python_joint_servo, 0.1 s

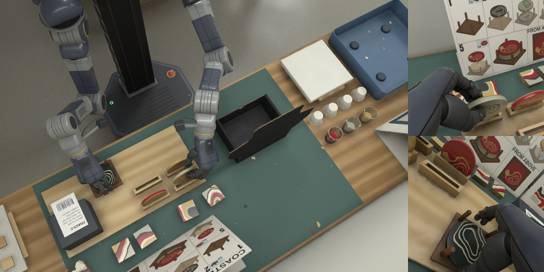R joints 25 28 4 109 16 -103 -20, 475 -345 43, 1 1 -100, 100 -1 1, 92, tips 15 -6 124, 24 101 125, 6 101 125, -10 43 56, -22 42 51. L joints -7 61 -30 69 27 -77 53, 628 -95 128, -2 -53 -85, -100 -3 4, 5, tips 15 -35 124, 24 -54 125, 6 -55 125, -10 -41 59, -21 -40 54. Torso joints 468. Base. Camera 888 -237 1211, -29 21 -93, 51 86 3
right.servo_j([0.436, 0.495, 0.074, 1.904, 0.278, -1.794, -0.354])
right.gripper.move(0.092)
right.move_thumb(0.015, -0.006, 0.124)
right.move_index(0.024, 0.101, 0.125)
right.move_middle(0.006, 0.101, 0.125)
right.move_ring(-0.010, 0.043, 0.056)
right.move_little(-0.022, 0.042, 0.051)
left.servo_j([-0.121, 1.063, -0.517, 1.200, 0.465, -1.338, 0.918])
left.gripper.move(0.005)
left.move_thumb(0.015, -0.035, 0.124)
left.move_index(0.024, -0.054, 0.125)
left.move_middle(0.006, -0.055, 0.125)
left.move_ring(-0.010, -0.041, 0.059)
left.move_little(-0.021, -0.040, 0.054)
torso.move(0.468)
base.move(0.000, 0.000, 0.000)

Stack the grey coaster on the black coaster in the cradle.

right.servo_j([0.426, 0.552, 0.099, 1.941, 0.296, -1.848, -0.279])
right.gripper.move(0.096)
right.move_thumb(0.015, -0.012, 0.123)
right.move_index(0.024, 0.105, 0.124)
right.move_middle(0.006, 0.106, 0.125)
right.move_ring(-0.010, 0.040, 0.060)
right.move_little(-0.022, 0.041, 0.054)
left.servo_j([-0.157, 1.110, -0.467, 1.193, 0.474, -1.412, 1.045])
left.gripper.move(0.000)
left.move_thumb(0.016, -0.043, 0.122)
left.move_index(0.023, -0.051, 0.124)
left.move_middle(0.006, -0.051, 0.123)
left.move_ring(-0.010, -0.042, 0.056)
left.move_little(-0.021, -0.041, 0.052)
